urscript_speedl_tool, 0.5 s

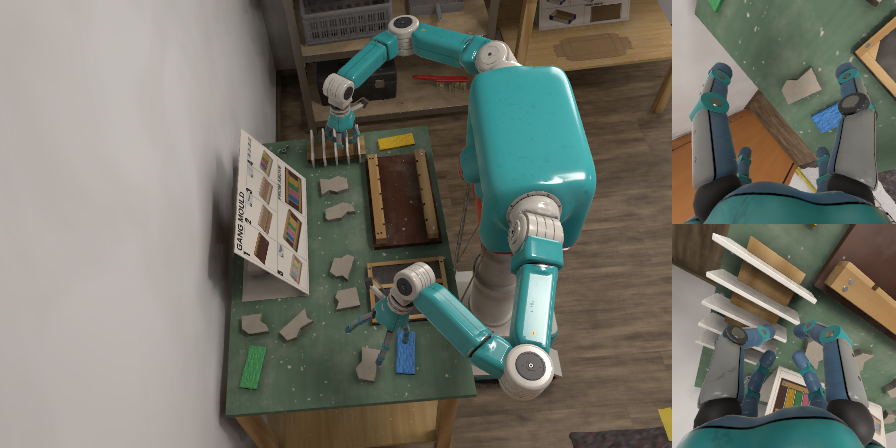R -129 1424 1294, -4 100 -1, -20 -2 -98, 32, tips 0 -22 123, 23 0 123, 0 24 123, -23 0 123. L -44 1363 606, -43 89 -17, -3 18 98, 126, tips 0 73 123, 73 0 123, 0 -73 123, -73 0 123. Base. Camera 1509, -9 82 56, 99 11 0

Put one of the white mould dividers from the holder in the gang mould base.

speedl(in_tool([0.042, -0.062, -0.002, 0.01, 0.04, -1.24]), a=5) # right
rq_move(239) # right
set_thumb([0.000, 0.029, -0.010]) # right
set_index([-0.038, 0.000, -0.012]) # right
set_middle([0.000, -0.038, -0.012]) # right
set_ring([0.038, 0.000, -0.012]) # right
speedl(in_tool([0.000, 0.000, 0.000, 0.00, 0.00, 0.00]), a=5) # left
rq_move(0) # left
set_thumb([0.000, 0.000, 0.000]) # left
set_index([0.000, 0.000, 0.000]) # left
set_middle([0.000, 0.000, 0.000]) # left
set_ring([0.000, 0.000, 0.000]) # left
set_base([0.000, 0.000, 0.000])
